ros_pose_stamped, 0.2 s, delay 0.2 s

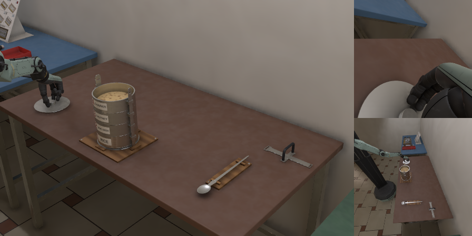R 125 722 27, 0 0 -100, 20 98 0, 47, tips 20 23 148, 30 89 150, 8 89 150, -13 48 80. Base. Camera 903 -1129 999, -9 87 -49, 100 9 -2
pose: {position: {x: 0.1254, y: 0.7218, z: 0.0275}, orientation: {x: 0.100, y: 0.995, z: 0.001, w: 0.001}}
gripper: {position: 0.0466}
thumb: {thumb_x: 0.0197, thumb_y: 0.0231, thumb_z: 0.1483}
index: {index_x: 0.0303, index_y: 0.0888, index_z: 0.1495}
middle: {middle_x: 0.0081, middle_y: 0.0887, middle_z: 0.1497}
ring: {ring_x: -0.0134, ring_y: 0.0484, ring_z: 0.0798}
base: {forward: 0.0000, left: 0.0000, turn_left: 0.000}

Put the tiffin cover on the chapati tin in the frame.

pose: {position: {x: 0.1252, y: 0.7215, z: 0.0251}, orientation: {x: 0.100, y: 0.995, z: 0.002, w: 0.002}}
gripper: {position: 0.0393}
thumb: {thumb_x: 0.0196, thumb_y: 0.0278, thumb_z: 0.1483}
index: {index_x: 0.0303, index_y: 0.0848, index_z: 0.1495}
middle: {middle_x: 0.0081, middle_y: 0.0838, middle_z: 0.1498}
ring: {ring_x: -0.0134, ring_y: 0.0484, ring_z: 0.0799}
base: {forward: -0.0001, left: 0.0000, turn_left: 0.000}
